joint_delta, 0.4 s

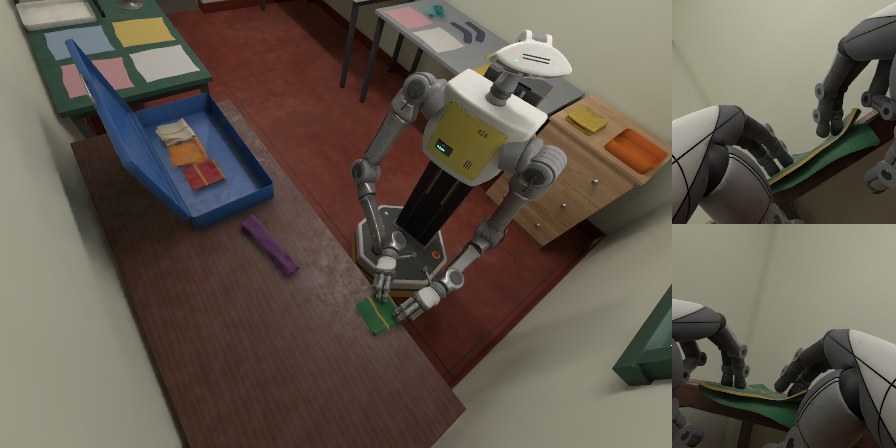R joints 23 9 -62 74 -89 -42 140, 589 152 769, 69 55 -47, 61 -8 79, 52, tips 13 17 134, 25 84 136, 7 85 135, -11 43 71. L joints -8 8 -6 97 -72 6 80, 598 226 768, 78 -14 -61, -60 9 -79, 51, tips 13 -17 134, 26 -85 135, 6 -85 135, -11 -43 72. Torso joints 677. Base. Camera 1056 170 1776, -46 -29 -84, -69 71 14

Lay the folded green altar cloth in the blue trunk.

R530508470454415452583492t500505500i500497500m500497500r500500500 L505357614464584652293492t500495500i500503500m501503500r500500500 T499 B500500500
